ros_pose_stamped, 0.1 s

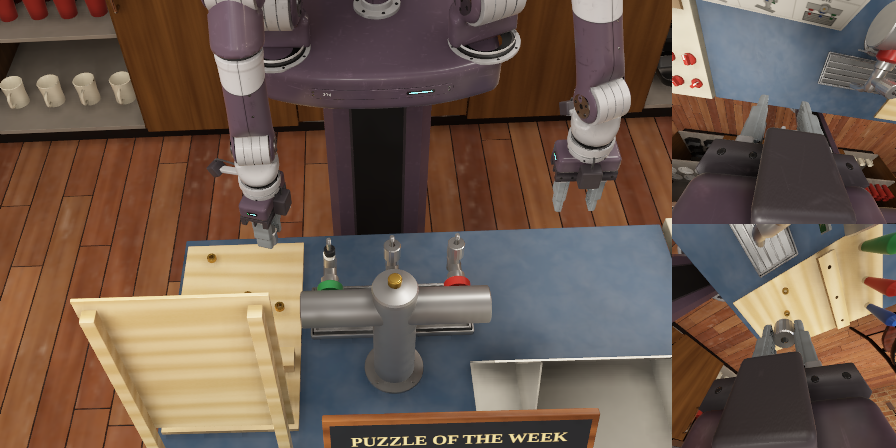R 333 -208 234, -1 -1 -100, 96 -29 -1, 29. L 352 315 317, -1 0 -100, -1 -100 0, 44. Base. Camera 1235 -33 1326, -64 -4 -76, 0 100 -5
right_pose: {position: {x: 0.3334, y: -0.2075, z: 0.2344}, orientation: {x: 0.803, y: 0.596, z: -0.005, w: 0.000}}
right_gripper: {position: 0.0290}
left_pose: {position: {x: 0.3524, y: 0.3153, z: 0.3173}, orientation: {x: -1.000, y: 0.006, z: 0.004, w: 0.001}}
left_gripper: {position: 0.0437}
base: {forward: 0.0000, left: 0.0000, turn_left: 0.000}

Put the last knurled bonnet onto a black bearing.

right_pose: {position: {x: 0.3494, y: -0.1735, z: 0.2674}, orientation: {x: 0.711, y: 0.703, z: -0.001, w: -0.003}}
right_gripper: {position: 0.0000}
left_pose: {position: {x: 0.3525, y: 0.3151, z: 0.3173}, orientation: {x: -1.000, y: 0.006, z: 0.003, w: 0.001}}
base: {forward: 0.0000, left: 0.0001, turn_left: 0.000}
